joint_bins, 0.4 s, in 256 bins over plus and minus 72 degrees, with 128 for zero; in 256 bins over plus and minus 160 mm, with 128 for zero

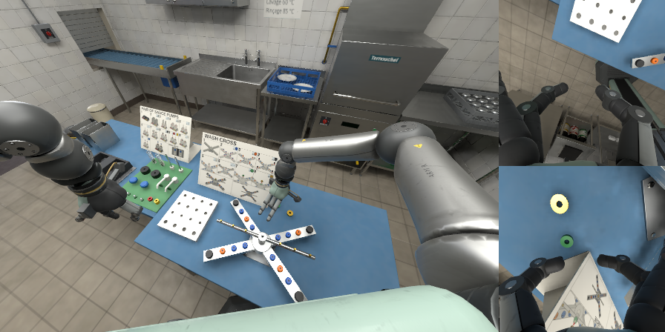R joints 87 31 -117 90 -61 -1 17, 526 -187 87, -2 1 -100, -67 74 2, 41, tips 0 -32 129, 23 103 129, 0 27 131, -23 103 128. L joints 136 60 -128 135 -81 14 -122, 391 319 334, 2 9 -100, -18 -98 -9, 38, tips 0 29 145, 23 -102 129, 0 -27 146, -23 -102 130. Torso joints 912. Base. Head -7 47. Camera 135 -8 778, 68 -8 -73, -12 -99 0

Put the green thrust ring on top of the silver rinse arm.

122 125 127 114 133 130 124 81 128 129 128 128 128 128 128 129 128 128 127 128 128 128 128 128 128 128 128 77 128 128 128 128 128 128 128 128 128 128 128 128 128 128 128 128 128 128
